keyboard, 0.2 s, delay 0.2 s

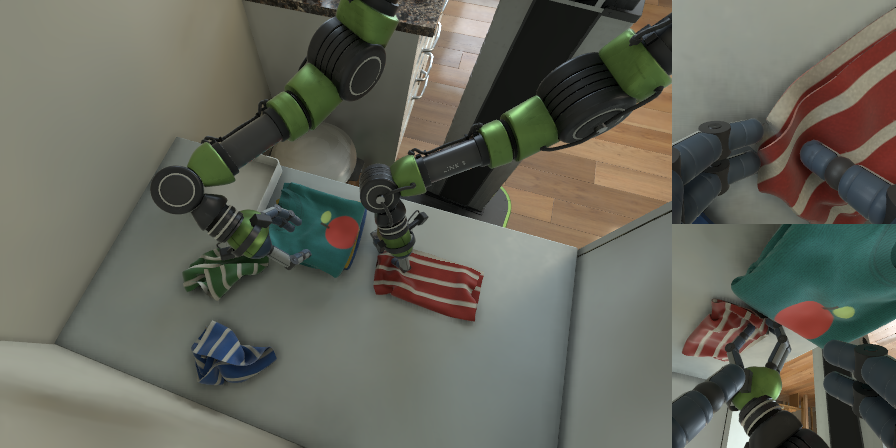R -107 649 231, 59 79 19, -40 9 91, 50, tips 0 -34 145, 12 33 147, -12 33 147. L 89 816 247, 1 100 -1, 52 -1 -85, 24, tips 0 19 142, 12 -21 144, -12 -22 144. Base. Camera 831, -5 93 37, 100 5 0

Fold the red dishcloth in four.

R> x1 L> d1 f1 s2 x24 thumb 0 5 6 index 0 -3 3 middle 0 -2 4
